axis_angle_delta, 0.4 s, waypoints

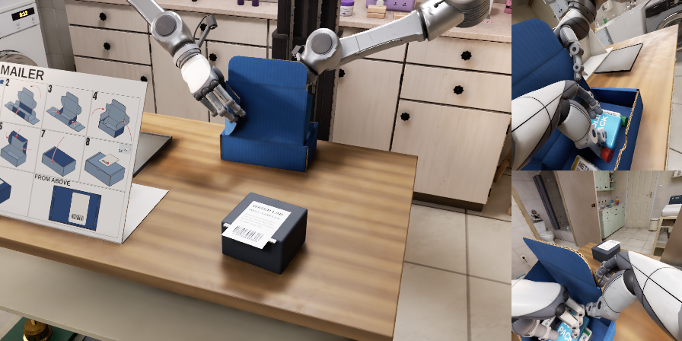R 651 -2 940, -21 63 -75, 95 32 1, 40, tips 14 23 134, 26 79 136, 6 80 135, -11 43 72. L 572 43 863, -2 -16 -99, -75 66 -10, 29, tips 15 -28 134, 25 -73 135, 7 -73 135, -10 -43 71. Base. Camera 1655 340 1410, -82 -24 -51, -29 96 1

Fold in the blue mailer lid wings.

right position: -0.5 -0.4 -0.2; rotation: 0.75 0.22 -0.62 6.0; gripper: 3.1; thumb: 0.2 0.9 0.0; index: 0.0 -0.2 -0.1; middle: 0.0 0.1 0.0; ring: 0.0 0.0 0.0
left position: -0.1 0.2 -0.9; rotation: -0.58 0.36 0.73 0.8; gripper: 3.5; thumb: -0.1 0.5 0.1; index: 0.0 0.1 0.0; middle: -0.1 0.1 0.0; ring: 0.0 0.0 0.0
base: 0.0 0.0 0.0
